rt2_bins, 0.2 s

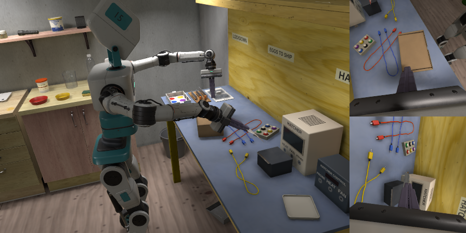R 653 -316 186, 82 13 -56, 56 4 82, 0. L 609 175 167, -6 -42 -91, -99 13 0, 0. Base. Camera 243 -1508 859, 6 90 -43, 99 -11 -9

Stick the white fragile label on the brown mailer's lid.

0 118 164 131 130 131 123 254 128 128 128 128 128 128 255 128 128 128
